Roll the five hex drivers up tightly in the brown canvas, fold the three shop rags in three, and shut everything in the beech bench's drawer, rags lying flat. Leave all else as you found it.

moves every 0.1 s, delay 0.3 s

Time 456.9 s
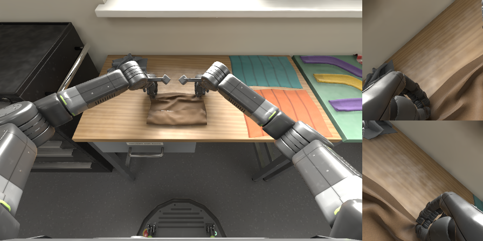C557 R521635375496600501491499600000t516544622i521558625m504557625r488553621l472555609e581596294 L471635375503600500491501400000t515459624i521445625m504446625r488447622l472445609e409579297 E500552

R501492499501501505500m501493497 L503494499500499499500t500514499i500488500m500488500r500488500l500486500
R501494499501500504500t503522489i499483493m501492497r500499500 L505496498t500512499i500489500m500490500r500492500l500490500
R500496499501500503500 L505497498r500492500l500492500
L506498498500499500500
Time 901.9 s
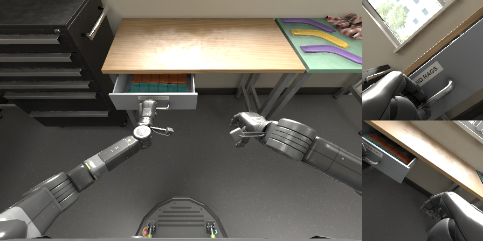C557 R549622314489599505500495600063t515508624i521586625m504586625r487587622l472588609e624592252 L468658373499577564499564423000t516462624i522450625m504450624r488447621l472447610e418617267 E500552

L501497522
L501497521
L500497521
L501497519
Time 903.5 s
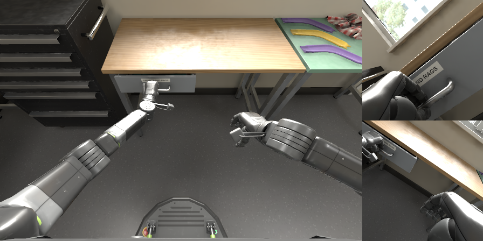C557 R549622314489599505500495600063t515508624i521586625m504586625r487587622l472588609e624592251 L468658400499577564500564423000t515462624i522450625m504450624r488447621l472447610e435609285 E500552

L501497501
L501497503
L501497504
L501497504
L501497503
L501497503
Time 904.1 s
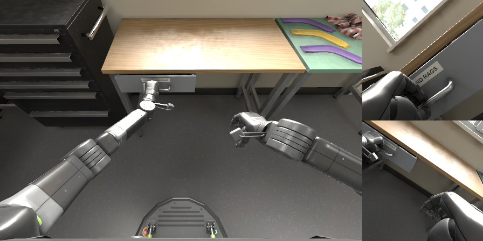C557 R549622314489599505500495600063t515508624i521586625m504586625r487587622l472588609e624592251 L468658401499577564499564423000t516462624i522450625m504450624r488447621l472447610e437608286 E500552

L501497503
L501497503
L501497503
L501497504
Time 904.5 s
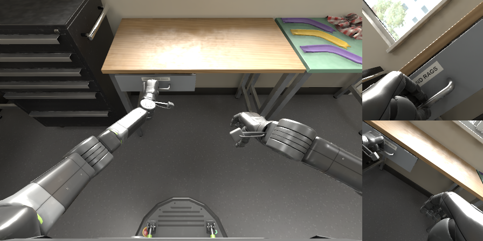C557 R549622314489599505500495600063t515508624i521586625m504586625r487587622l472588609e624592251 L468658403499577564500564423000t515462624i522450625m504450624r488447621l472447610e438607287 E500552

L501497504
L501497503
L501497503
L501496503
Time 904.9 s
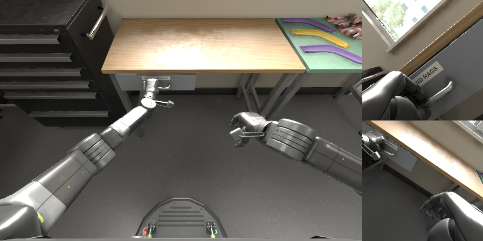C557 R549622314489599505500495600063t515508624i521586625m504586625r487587622l472588609e624592251 L468658405499577564499564423000t515462624i522450625m504450624r488447621l472447610e440605289 E500552

L501496503
L501497503
L501496502
L501496502
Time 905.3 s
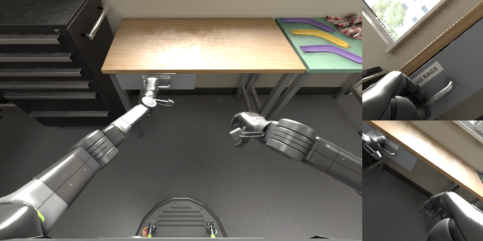C557 R549622314489599505500495600063t515508624i521586625m504586625r487587622l472588609e624592251 L468658406499577564499564423000t516462624i522450625m504450624r488447621l472447610e442604291 E500552

L500497499500500499500
L500497498
hold
hold
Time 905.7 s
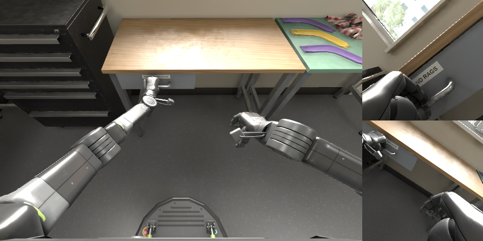C557 R549622314489599505500495600063t515508624i521586625m504586625r487587622l472588609e624592251 L468658408499577564499564423000t515462624i522451624m505451623r488448621l472447610e443603292 E500552

hold
hold
L501496498t502482494i498508497m500502499r500501499l501502500
Lt501500500i500501500m500501500r500501500l500500501
Lt500501500i500499500m500499500r500499500l500499500
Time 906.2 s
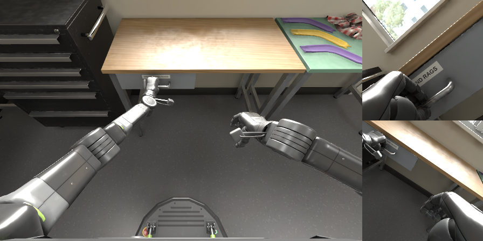C557 R549622314489599505500495600063t515508624i521586625m504586625r487587622l472588609e624592251 L468658407499577564499564423000t515462624i522450624m505451623r488448621l472447610e443603291 E500552

Lt500500499i501499499m500498499r500498500l500498500
Lt501500499i500498499m500498499r500497500l500496500
Li500498500m500498500r500497500l500497499
Li500498500
